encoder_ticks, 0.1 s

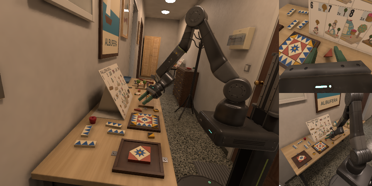R joints 33 45 100 89 42 45, 537 -136 75, 71 33 -62, 44 -90 2, 54. Torso joints 509. Camera 560 724 389, 0 -96 -29, -100 -3 9
2424,2565,3187,3060,2521,2555,54,509

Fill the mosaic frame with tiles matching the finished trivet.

2432,2602,3167,3057,2516,2553,54,509
